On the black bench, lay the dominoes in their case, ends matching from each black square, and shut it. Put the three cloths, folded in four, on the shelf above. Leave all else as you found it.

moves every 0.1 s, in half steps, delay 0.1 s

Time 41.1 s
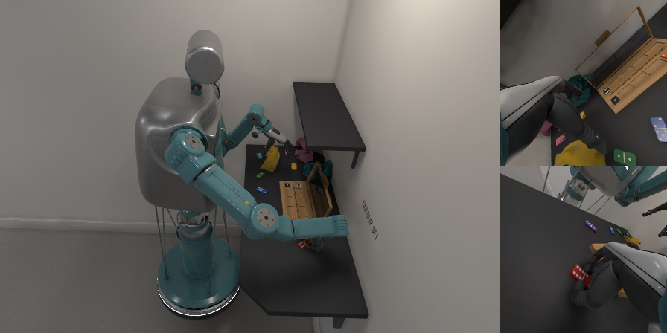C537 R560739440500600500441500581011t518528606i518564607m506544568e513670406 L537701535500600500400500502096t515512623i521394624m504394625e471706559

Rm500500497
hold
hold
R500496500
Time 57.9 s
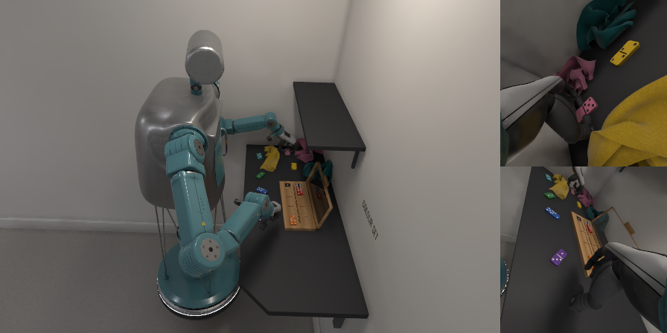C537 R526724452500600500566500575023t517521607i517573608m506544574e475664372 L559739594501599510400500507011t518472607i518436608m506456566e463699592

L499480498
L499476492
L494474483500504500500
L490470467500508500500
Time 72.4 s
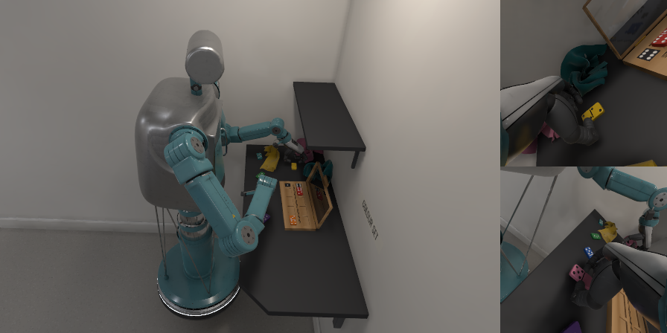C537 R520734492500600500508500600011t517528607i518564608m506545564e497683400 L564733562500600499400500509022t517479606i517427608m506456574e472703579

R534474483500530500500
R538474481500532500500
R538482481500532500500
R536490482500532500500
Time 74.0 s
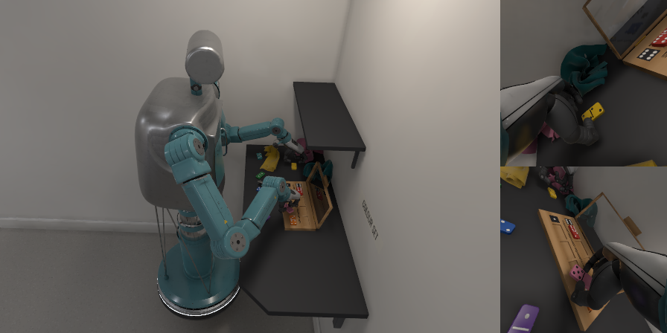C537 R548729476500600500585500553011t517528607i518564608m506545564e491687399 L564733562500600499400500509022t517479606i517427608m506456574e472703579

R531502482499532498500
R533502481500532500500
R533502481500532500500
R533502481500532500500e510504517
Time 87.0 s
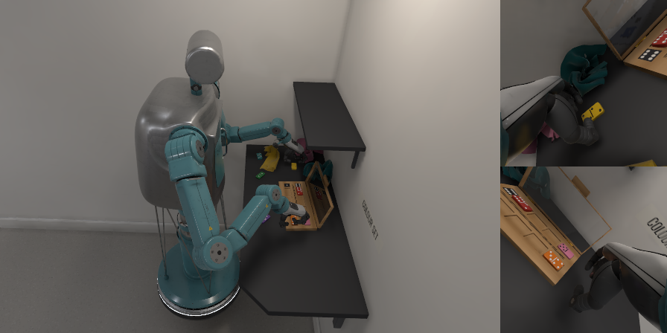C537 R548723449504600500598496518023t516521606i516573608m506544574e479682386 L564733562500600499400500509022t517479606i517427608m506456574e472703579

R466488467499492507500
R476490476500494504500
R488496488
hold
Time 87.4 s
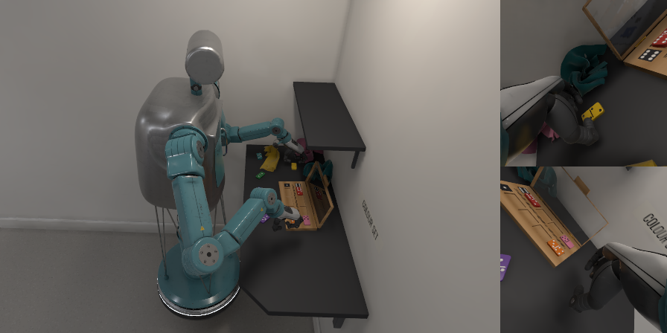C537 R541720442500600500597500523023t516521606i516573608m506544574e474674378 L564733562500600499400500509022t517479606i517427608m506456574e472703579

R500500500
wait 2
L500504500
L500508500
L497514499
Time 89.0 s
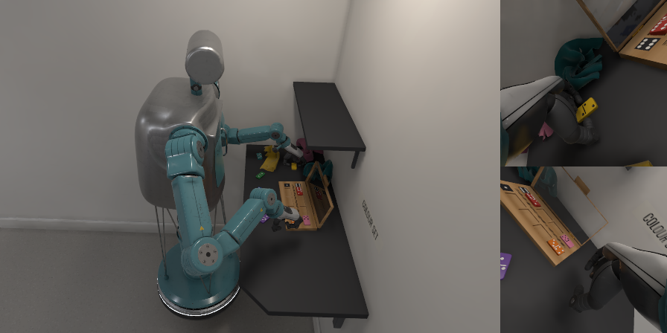C537 R541720442500600500597500523023t516521606i516573608m506544574e474673377 L564739562500600500400500509022t517479606i517427608m506456574e470704579

Li500505500
Li500505500
Lt500499500i500505500
Lt501499500i501505500
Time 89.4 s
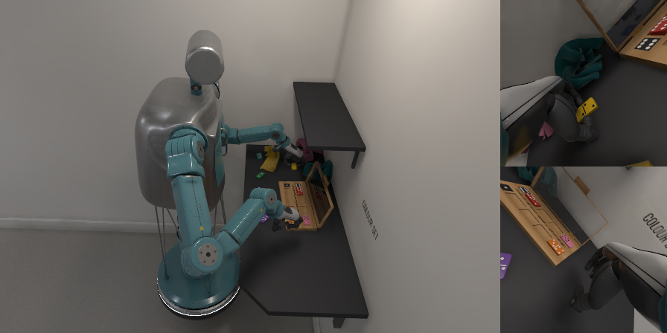C537 R541720442500600500597500523023t516521606i516573608m506544574e474673377 L564739562500600500400500509014t517474606i517433608m506456574e470704579

Lt501497500i501505500
Lt500501500i500501500
Lt499498499i500502499m500500499
Li500502498m500500497
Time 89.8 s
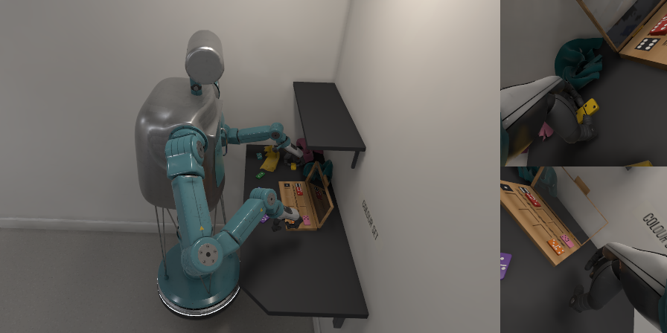C537 R541720442500600500597500523023t516521606i516573608m506544574e474673377 L564739562500600500400500509012t517474607i518437608m506456574e470704579

Lt500495498i500504498
Lt501496499m500500497
Li501505499m500500497
Lt500497499i501505498m500500497
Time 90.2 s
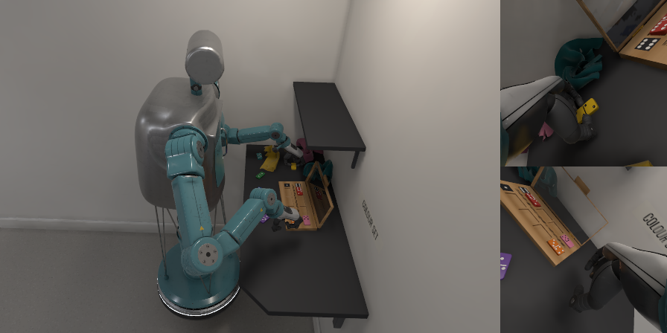C537 R541720442500600500597500523023t516521606i516573608m506544574e474673377 L564739562500600500400500509011t517472606i518436608m506456570e470704579

Lm500500497
hold
Lm500500497
L500498500
L500490500
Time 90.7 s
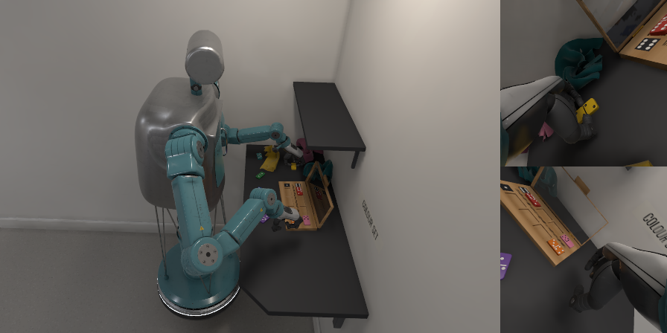C537 R541720442500600500597500523023t516521606i516573608m506544574e474673377 L564739562500600500400500509011t517472607i518436608m507456566e470704579

L500482500
L500480500
L499482494
L498484481
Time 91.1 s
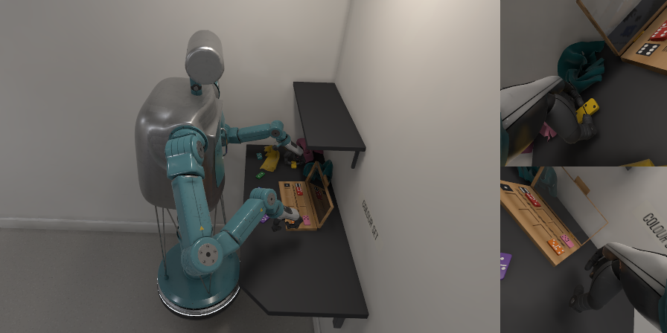C537 R541720442500600500597500523023t516521606i516573608m506544574e474673377 L563735562500600500400500509011t517472607i518436608m507456565e471704579

L495484465
L492480449
L491476441
L490476439e512502484
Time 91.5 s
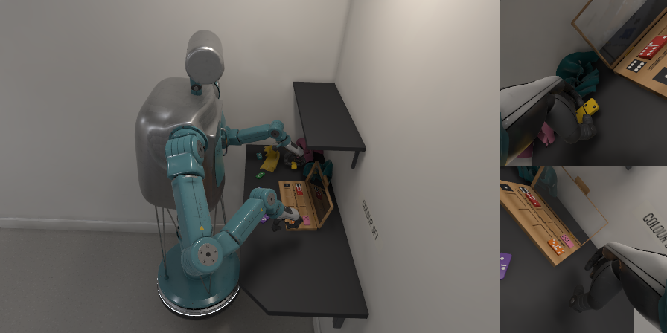C537 R541720442500600500597500523023t516521606i516573608m506544574e474673377 L562731553500600500400500509011t517472607i518436608m507456565e472704576

L492482438e516498493
L494486437e516500486
L495492434e521498488
L497496434e527494501
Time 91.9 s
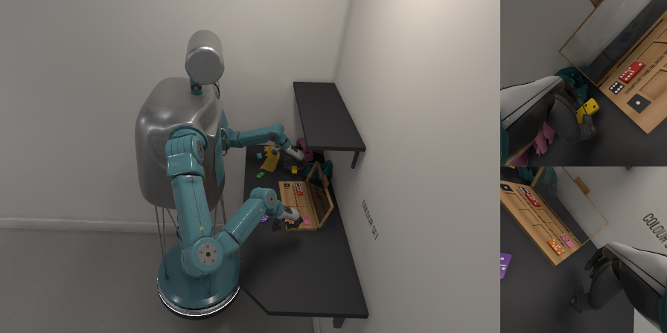C537 R541720442500600500597500523023t516521606i516573608m506544574e474673377 L561728540500600500400500509011t517472607i518436608m507456565e475705572

L497498435e529492496
L497500435e528494490
L497500434e533492492
L497500434e540488495
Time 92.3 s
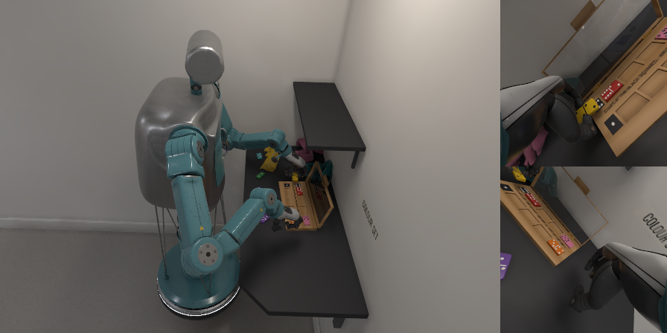C537 R541720442500600500597500523023t516521606i516573608m506544574e474673377 L560727525500600500400500508011t517472607i518436608m507456565e480703570

L499500435e543484494
L502502436e545482488
L506504436498498501500e541486473
L512508438498490501500e529492452
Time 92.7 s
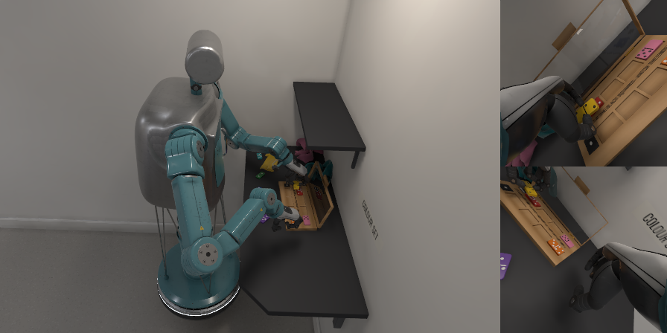C537 R541720442500600500597500523023t516521606i516573608m506544574e474673377 L560728511500600500400500508011t517472607i518436608m507456565e490700569

L518512442500486500500
L519516445500484500500
L518520457499488498500
L514524476499494498500
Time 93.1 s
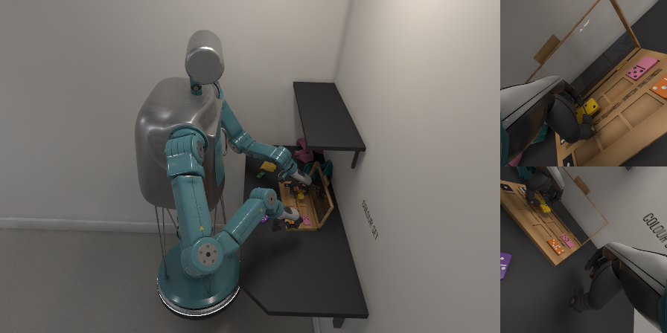C537 R541720442500600500597500523023t516521606i516573608m506544574e474673377 L564731499499600500400499498011t517472607i518436608m507456565e495698557

L507520492
L502510499
hold
hold
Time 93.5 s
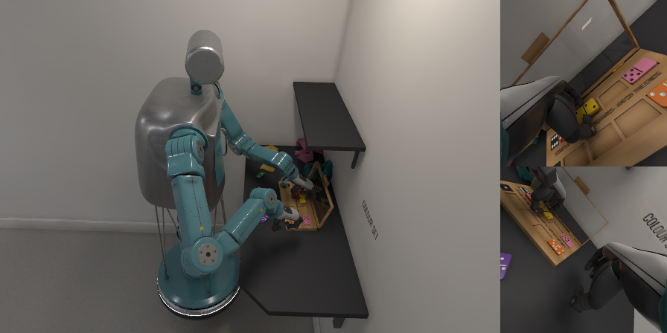C537 R541720442500600500597500523023t516521606i516573608m506544574e474673377 L565734497500600500400500496011t517472607i518436608m507456565e495698553

hold
L500502500
hold
L500504500500498500500
L502504499
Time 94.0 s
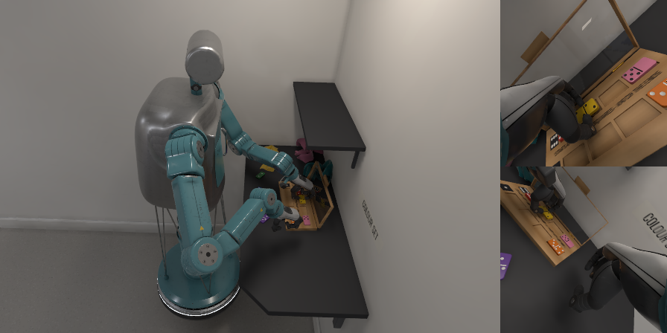C537 R541720442500600500597500523023t516521606i516573608m506544574e474673377 L565734497500600500400500496011t517472607i518436608m507456565e495698553

L499504498
L499504498
L500504500
L500504500
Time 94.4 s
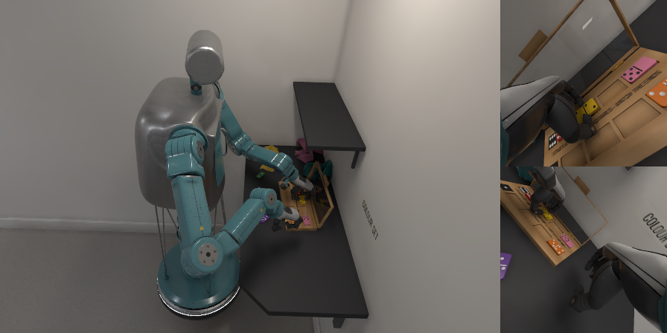C537 R541720442500600500597500523023t516521606i516573608m506544574e474673377 L565735497500600500400500496011t517472607i518436608m507456565e495698553

hold
hold
hold
hold
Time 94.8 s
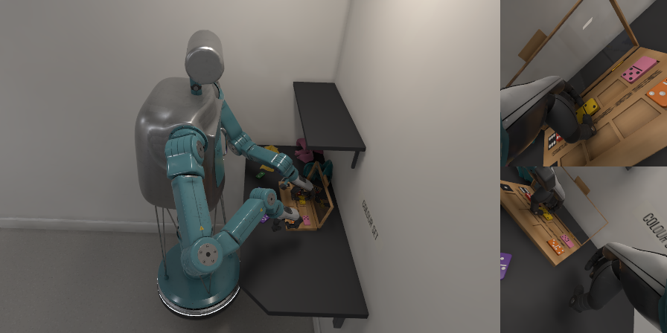C537 R541720442500600500597500523023t516521606i516573608m506544574e474673377 L565735497500600500400500496011t518472607i518436608m507456565e494698553

hold
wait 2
L500500500t499498499i500504499m500499500
Lt500499500i500501500m500499500
L500500500t500501500i500499500m500501500
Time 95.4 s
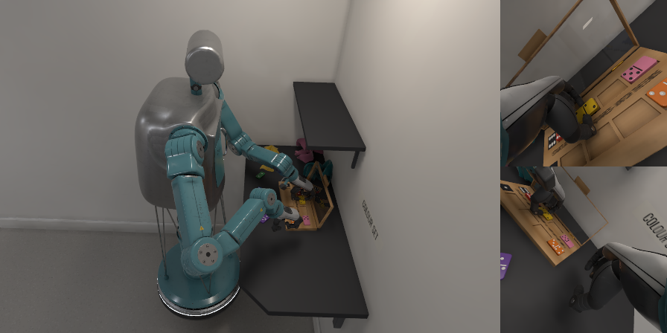C537 R541720442500600500597500523023t516521606i516573608m506544574e474673377 L565735497500600500400500496011t517472607i518436608m507456565e494698553

Lt500502500m500501500
Lt500503500i500498500
Lt500503500i500497500
Li500496500
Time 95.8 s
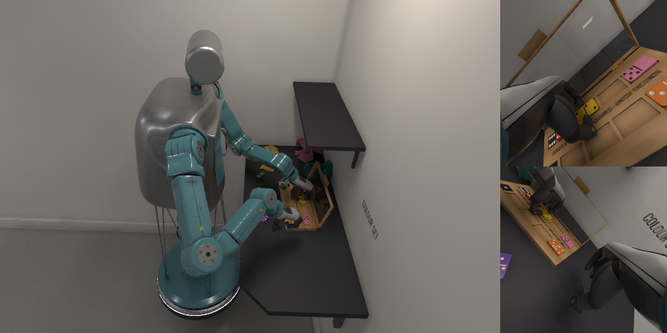C537 R541720442500600500597500523023t516521606i516573608m506544574e474673377 L565735497500600500400500496013t517474607i518435608m507457565e494698553

Li500496500
Li500496500
hold
L500498500i499498500
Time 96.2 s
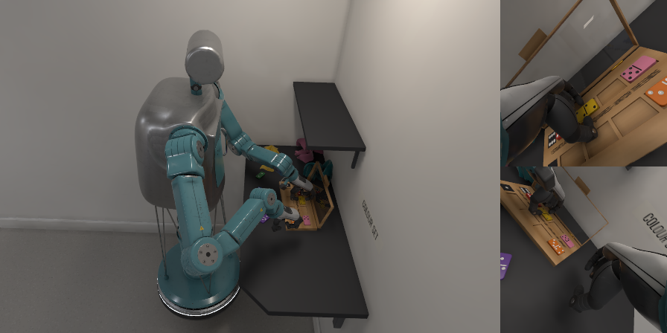C537 R541720442500600500597500523023t516521606i516573608m506544574e474673377 L565735497500600500400500496017t517476607i518432608m507457565e494698553

L500492500
L501488502
L498484505i500501500m500500503
L495482513501500497500m500500506
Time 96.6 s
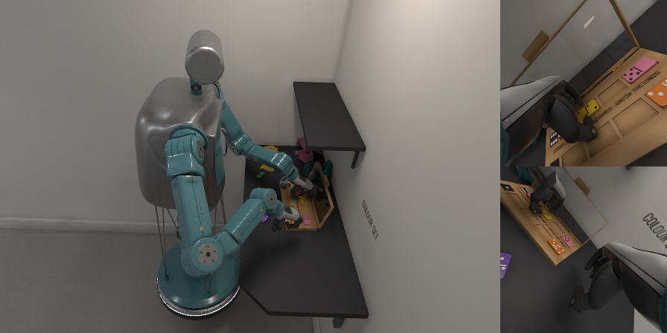C537 R541720442500600500597500523023t516521606i516573608m506544574e474673377 L565734497500600500400500496018t517476607i517430608m507457565e495698553

L495488522501500493500m500500506
L493494527500500491500m500500506
L492496530500502491500
L492494530500502491500
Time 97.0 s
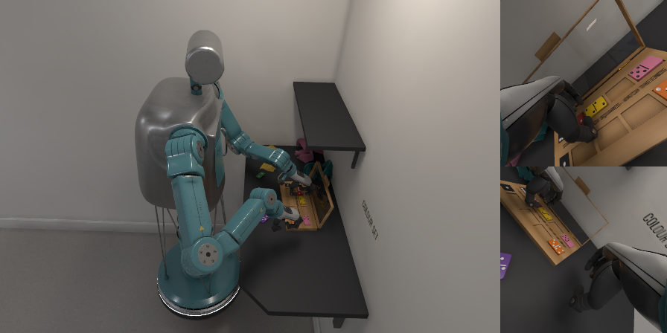C537 R541720442500600500597500523023t516521606i516573608m506544574e474673377 L564731501504600500400505496017t517476607i517431608m507457572e493700557

L492496532500500491500
L493496529500500491500
L494496525m500500501
L495498518500500496500e495500522
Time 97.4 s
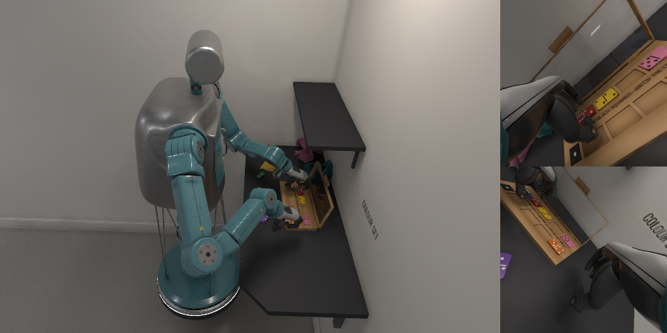C537 R541720442500600500597500523023t516521606i516573608m506544574e474673377 L562730508511599500401511497017t517476607i517431608m506457574e489701564

L498500510
hold
hold
L502504499
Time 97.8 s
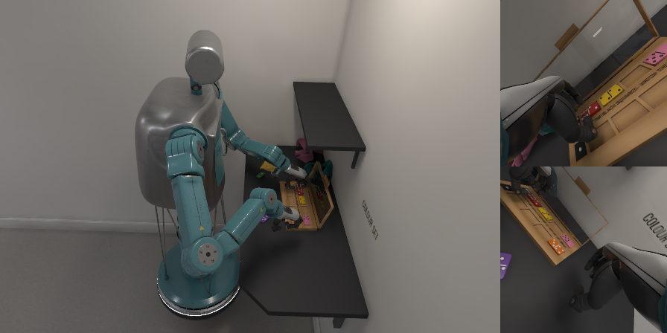C537 R541720442500600500597500523023t516521606i516573608m506544574e474673377 L562730510513599500401513497017t517476607i517431608m506457574e488701567

L505510502
L508516503
L509518505499502498500
L509516505
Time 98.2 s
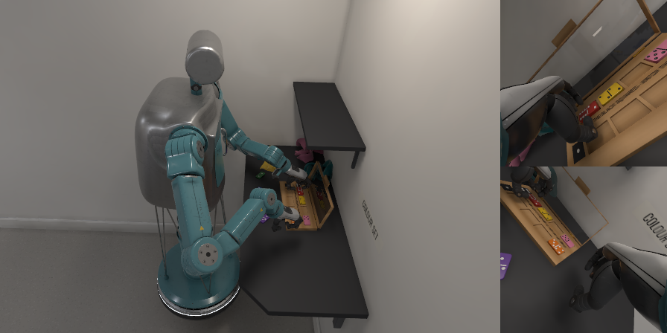C537 R541720442500600500597500523023t516521606i516573608m506544574e474673377 L563732511513599500401513497017t517476607i517431608m506457574e488701567

L506512504
hold
hold
hold
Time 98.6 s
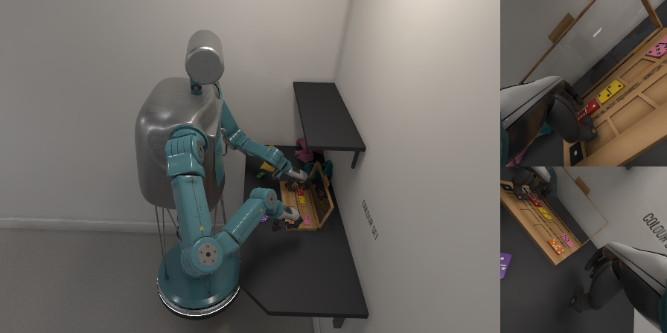C537 R541720442500600500597500523023t516521606i516573608m506544574e474673377 L564734511514599500401514497017t517476607i517431608m506457574e488701568

L502500499
L504500500
hold
L504500500
L504500500
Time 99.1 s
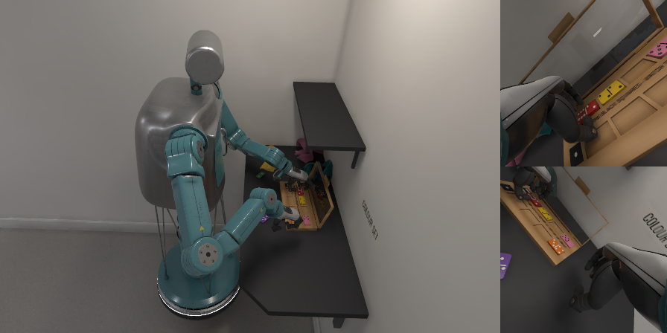C537 R541720442500600500597500523023t516521606i516573608m506544574e474673377 L565734511514599500401514498017t517476607i517431608m506457574e488701568

L506498499
hold
L504500500
L504500500
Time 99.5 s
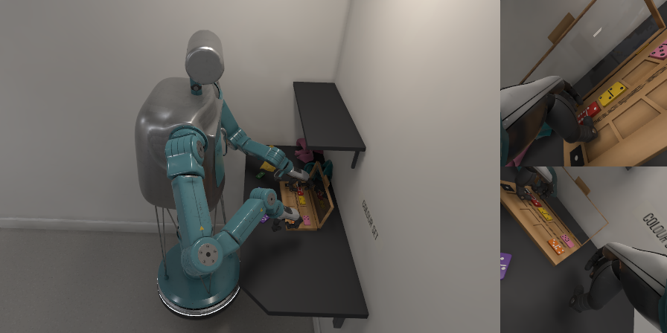C537 R541720442500600500597500523023t516521606i516573608m506544574e474673377 L566734511514599500401514498017t517476607i517431608m506457574e489701567

hold
hold
hold
L496492502t499504499i499496499
L495482502503502501500
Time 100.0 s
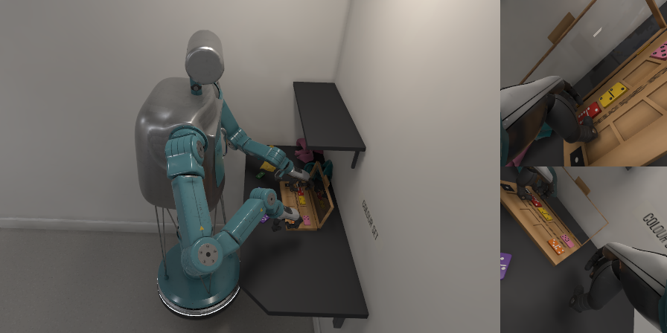C537 R541720442500600500597500523023t516521606i516573608m506544574e474673377 L566734511514599500401514498017t517476607i517431608m506457574e489701567

L490476507502506504500
L489476514501512506500t500501500i500499500
L490480522501520508500
L491484528502526510500
